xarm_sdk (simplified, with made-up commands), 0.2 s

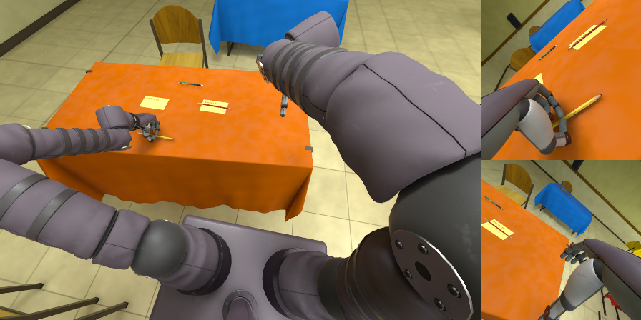R 532 -27 277, 0 0 -100, 100 0 0, 114, tips 15 -24 137, 21 109 141, 4 109 141, -13 110 136, -28 111 118. L 497 483 1, 0 0 -100, -100 0 0, 0, tips 17 -31 121, 18 -47 122, 7 -35 72, -9 -33 63, -22 -33 57. Camera 38 15 696, 51 10 -86, 19 -98 0
right.set_servo_cartesian([532.2, -26.9, 276.7, -180.0, 0.1, 90.0])
right.set_gripper_position(850)
right.move_thumb(15.1, -24.4, 137.4)
right.move_index(21.0, 109.2, 140.6)
right.move_middle(3.9, 109.5, 140.5)
right.move_ring(-12.5, 110.0, 135.9)
right.move_little(-28.1, 111.1, 118.1)
left.set_servo_cartesian([496.7, 483.2, 1.2, 180.0, 0.0, -90.1])
left.set_gripper_position(0)
left.move_thumb(16.6, -30.7, 120.8)
left.move_index(17.5, -47.5, 122.4)
left.move_middle(7.1, -35.4, 71.7)
left.move_ring(-8.8, -33.3, 63.3)
left.move_little(-22.5, -33.4, 56.7)

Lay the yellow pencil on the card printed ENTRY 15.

right.set_servo_cartesian([532.1, -27.3, 276.8, -180.0, 0.1, 90.0])
left.set_servo_cartesian([496.6, 482.7, 20.1, 180.0, -0.1, -90.1])
left.move_thumb(16.6, -32.7, 120.8)
left.move_index(18.5, -43.0, 120.3)
left.move_middle(7.0, -35.4, 72.0)
left.move_ring(-8.8, -33.3, 63.2)
